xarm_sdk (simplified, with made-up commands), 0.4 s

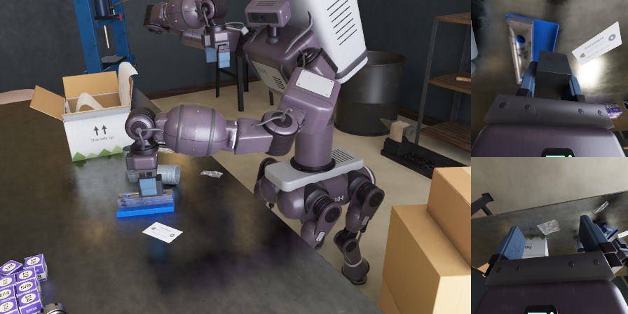R 459 8 296, 0 0 -100, 0 100 0, 94. L 829 362 82, 1 0 -100, 34 94 0, 40. Camera 1031 1315 602, -39 -82 -43, -89 45 -4
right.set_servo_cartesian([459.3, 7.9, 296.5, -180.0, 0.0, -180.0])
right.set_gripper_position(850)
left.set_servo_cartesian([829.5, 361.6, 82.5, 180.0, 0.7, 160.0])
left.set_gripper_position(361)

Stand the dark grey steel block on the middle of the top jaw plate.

right.set_servo_cartesian([459.2, 7.6, 296.0, -180.0, -0.1, -180.0])
left.set_servo_cartesian([830.2, 340.5, 81.0, 180.0, 0.5, 160.5])
left.set_gripper_position(0)
